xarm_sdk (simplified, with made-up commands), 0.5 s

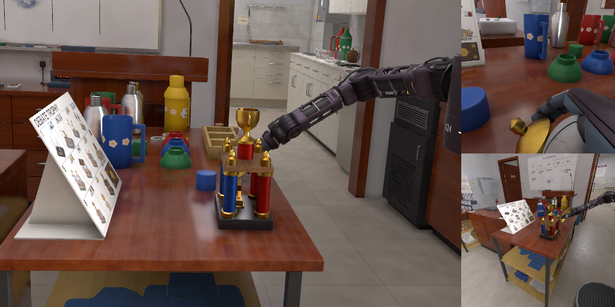R 564 -427 802, 41 46 -79, 75 -66 0, 48, tips 13 8 105, 20 69 106, 5 68 105, -8 36 47, -18 35 43. Base. Camera 772 1209 1245, -10 -97 -23, -99 10 5
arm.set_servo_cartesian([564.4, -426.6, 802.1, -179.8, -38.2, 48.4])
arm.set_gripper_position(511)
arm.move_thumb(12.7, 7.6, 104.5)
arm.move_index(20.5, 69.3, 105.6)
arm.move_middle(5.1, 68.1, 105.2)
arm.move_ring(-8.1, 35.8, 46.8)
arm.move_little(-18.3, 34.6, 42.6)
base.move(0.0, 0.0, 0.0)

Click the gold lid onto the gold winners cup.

arm.set_servo_cartesian([576.0, -409.0, 797.6, -180.2, -58.4, 49.1])
arm.set_gripper_position(358)
arm.move_thumb(13.5, 23.6, 103.2)
arm.move_index(18.9, 62.7, 104.6)
arm.move_middle(5.4, 58.9, 103.4)
arm.move_ring(-8.2, 35.1, 47.4)
arm.move_little(-18.0, 34.7, 42.6)
